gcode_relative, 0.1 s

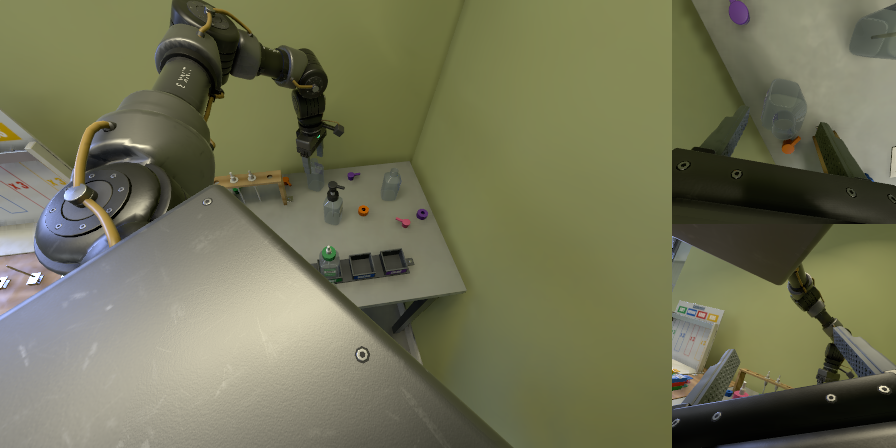R 155 172 263, 14 85 50, 78 -41 47, 110. L 521 537 121, 0 0 -100, -95 -32 0, 78. Base. Head 43 56. Camera 101 48 707, 41 38 -83, 68 -73 0

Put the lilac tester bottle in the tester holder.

T2 G91 G1 X-0.4 Y-0.2 Z-8.4
